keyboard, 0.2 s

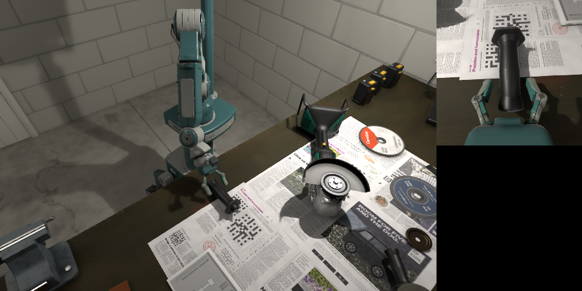R 2 785 536, 44 66 -61, -81 0 -59, 56. Base. Camera 816, 0 73 69, 100 -1 0

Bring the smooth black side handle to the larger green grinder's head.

> d3 f9 s4 x1
